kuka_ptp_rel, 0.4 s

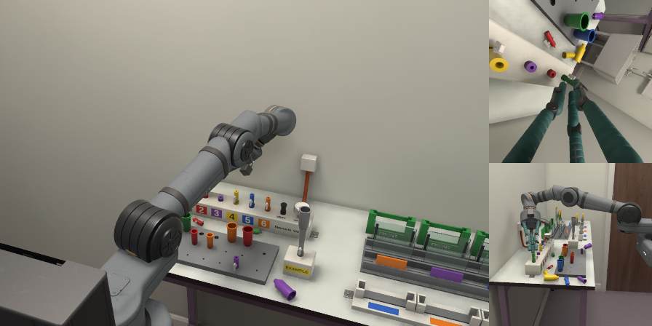R joints 3 12 69 35 -5 128 -138, 652 78 925, -22 71 -67, -93 6 37, 18. Torso joints 700. Base. Camera -390 -394 1641, 82 27 -50, 32 -95 2

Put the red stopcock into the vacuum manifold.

PTP_REL {A1 -10.75, A2 14.87, A3 -9.95, A4 14.60, A5 -0.01, A6 -5.75, A7 2.75}
GRIP(0.1)
